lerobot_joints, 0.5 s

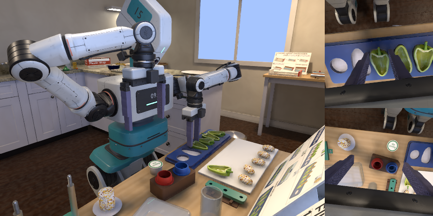R joints 151 48 -110 114 -43 100 -118, 310 -208 231, 0 0 -100, 0 100 0, 128. L joints 109 34 -93 132 -74 85 -78, 287 100 38, 0 0 -100, -9 100 0, 49. Torso joints 207. Base. Camera 777 -646 466, -64 71 -29, 74 67 -1
{"right_j1.pos": 151.5, "right_j2.pos": 48.4, "right_j3.pos": -110.2, "right_j4.pos": 113.5, "right_j5.pos": -43.3, "right_j6.pos": 100.3, "right_j7.pos": -117.7, "right_grip.pos": 100, "left_j1.pos": 108.7, "left_j2.pos": 34.1, "left_j3.pos": -93.2, "left_j4.pos": 132.2, "left_j5.pos": -73.5, "left_j6.pos": 85.4, "left_j7.pos": -78.1, "left_grip.pos": 38, "t1.pos": 206.8, "forward.pos": 0.0, "left.pos": 0.0, "turn_left.pos": 0.0}

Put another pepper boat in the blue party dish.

{"right_j1.pos": 151.5, "right_j2.pos": 48.4, "right_j3.pos": -110.2, "right_j4.pos": 113.5, "right_j5.pos": -43.3, "right_j6.pos": 100.3, "right_j7.pos": -117.8, "right_grip.pos": 100, "left_j1.pos": 108.7, "left_j2.pos": 34.1, "left_j3.pos": -93.2, "left_j4.pos": 132.2, "left_j5.pos": -73.5, "left_j6.pos": 85.4, "left_j7.pos": -78.1, "left_grip.pos": 50, "t1.pos": 206.8, "forward.pos": -0.1, "left.pos": 0.0, "turn_left.pos": 0.0}
